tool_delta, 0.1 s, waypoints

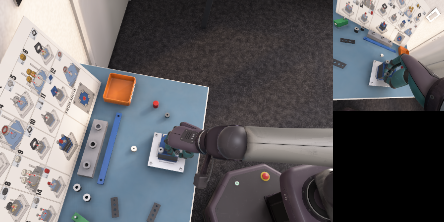R 78 818 252, 1 100 -1, -87 1 49, 7, tips 15 35 124, 24 57 125, 6 57 125, -10 41 57, -22 41 52. Base. Camera 925, 5 91 42, 100 -6 0

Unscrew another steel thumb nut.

R500501500499500479493t500507498i499497499m500497499r500499501l501500500 B500500500
